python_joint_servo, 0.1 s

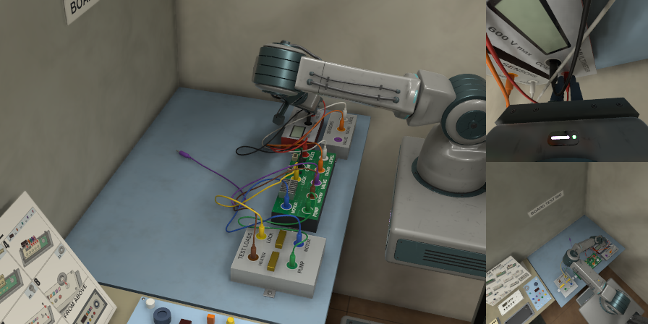R joints -11 79 -59 104 -140 -21 -121, 429 -401 62, -24 -65 -72, 94 -35 0, 11. Torso joints 607. Base. Camera 214 1172 1008, 21 -78 -58, -96 -26 1
arm.servo_j([-0.192, 1.385, -1.026, 1.808, -2.435, -0.373, -2.103])
arm.gripper.move(0.011)
torso.move(0.607)
base.move(0.000, 0.000, 0.000)

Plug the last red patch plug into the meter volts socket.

arm.servo_j([-0.197, 1.387, -1.030, 1.811, -2.433, -0.369, -2.098])
arm.gripper.move(0.022)
